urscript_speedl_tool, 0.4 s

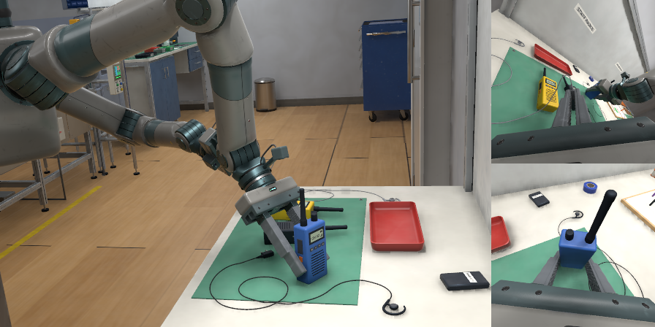R 82 484 998, 46 73 -50, -73 0 -68, 55. L -2 407 1332, 65 24 -72, -30 -79 -54, 9. Camera 1336, -2 27 96, 100 8 0

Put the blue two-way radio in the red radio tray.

speedl(in_tool([0.035, -0.006, -0.043, 0.01, 0.00, -0.02]), a=5) # right
rq_move(166) # right
speedl(in_tool([0.010, 0.005, 0.003, 0.01, -0.01, -0.19]), a=5) # left
rq_move(255) # left
